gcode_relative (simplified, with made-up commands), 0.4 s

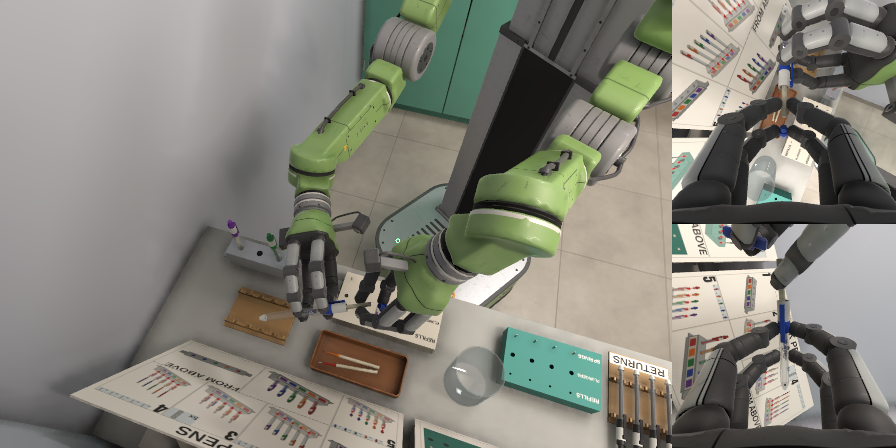R 653 159 252, 57 82 0, 20 -14 97, 7, tips 18 -11 146, 18 12 146, -18 11 146, -18 -11 146. L 585 211 265, 39 -27 -88, -57 -82 0, 3, tips 18 9 148, 18 -9 148, -18 -12 147, -18 12 147. Base. Camera 745 354 833, -29 -42 -86, -80 59 -2

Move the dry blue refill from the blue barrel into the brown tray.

T1 G91 G1 X-3.5 Y2.6 Z-15.7 A8.0 B11.5 C0.8 S0.2
T2 G91 G1 X-1.2 Y0.1 Z6.0 A7.8 B11.4 C0.8 S0.0
